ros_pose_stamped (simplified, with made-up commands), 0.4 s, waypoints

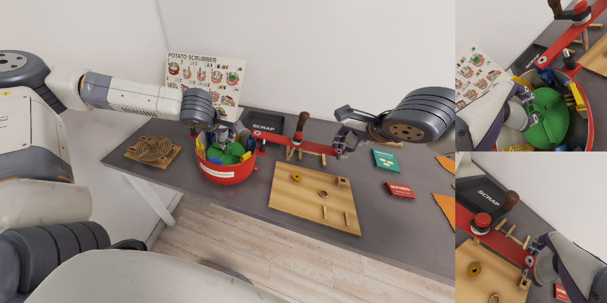R 546 -188 137, 0 0 -100, 100 1 0, 30, tips 15 25 124, 23 70 125, 5 70 125, -10 43 55, -22 42 51. L 493 166 95, 0 0 -100, -98 18 0, 16, tips 15 -33 123, 23 -64 124, 6 -63 125, -10 -42 56, -22 -42 51. Base. Camera 125 27 478, 64 23 -73, 34 -94 0
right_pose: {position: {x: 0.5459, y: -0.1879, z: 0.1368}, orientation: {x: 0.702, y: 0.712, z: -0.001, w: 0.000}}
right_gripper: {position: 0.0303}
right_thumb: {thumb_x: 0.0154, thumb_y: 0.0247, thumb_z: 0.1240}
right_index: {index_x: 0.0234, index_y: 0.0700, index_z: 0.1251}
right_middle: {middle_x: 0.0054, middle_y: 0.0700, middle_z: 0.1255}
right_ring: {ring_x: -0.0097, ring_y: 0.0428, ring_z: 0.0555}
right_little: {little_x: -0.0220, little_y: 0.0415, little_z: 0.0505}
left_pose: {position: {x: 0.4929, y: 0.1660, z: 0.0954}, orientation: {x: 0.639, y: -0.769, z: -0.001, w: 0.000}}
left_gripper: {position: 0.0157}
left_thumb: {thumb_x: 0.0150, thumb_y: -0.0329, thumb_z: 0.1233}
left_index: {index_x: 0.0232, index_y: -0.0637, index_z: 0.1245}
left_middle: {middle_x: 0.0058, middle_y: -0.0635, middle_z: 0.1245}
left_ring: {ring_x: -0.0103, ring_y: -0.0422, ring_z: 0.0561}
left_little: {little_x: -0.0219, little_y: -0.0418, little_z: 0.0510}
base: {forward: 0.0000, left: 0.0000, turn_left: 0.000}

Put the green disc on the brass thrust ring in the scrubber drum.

right_pose: {position: {x: 0.5458, y: -0.1877, z: 0.1377}, orientation: {x: 0.703, y: 0.711, z: -0.001, w: 0.000}}
right_gripper: {position: 0.0155}
right_thumb: {thumb_x: 0.0178, thumb_y: 0.0511, thumb_z: 0.1157}
right_index: {index_x: 0.0219, index_y: 0.0562, index_z: 0.1212}
right_middle: {middle_x: 0.0051, middle_y: 0.0568, middle_z: 0.1212}
right_ring: {ring_x: -0.0098, ring_y: 0.0430, ring_z: 0.0553}
right_little: {little_x: -0.0217, little_y: 0.0415, little_z: 0.0505}
left_pose: {position: {x: 0.4928, y: 0.1657, z: 0.0777}, orientation: {x: 0.636, y: -0.772, z: -0.001, w: 0.000}}
left_gripper: {position: 0.0009}
left_thumb: {thumb_x: 0.0162, thumb_y: -0.0429, thumb_z: 0.1201}
left_index: {index_x: 0.0226, index_y: -0.0591, index_z: 0.1231}
left_middle: {middle_x: 0.0064, middle_y: -0.0582, middle_z: 0.1227}
left_ring: {ring_x: -0.0101, ring_y: -0.0421, ring_z: 0.0562}
left_little: {little_x: -0.0213, little_y: -0.0414, little_z: 0.0513}
base: {forward: 0.0000, left: -0.0001, turn_left: 0.000}
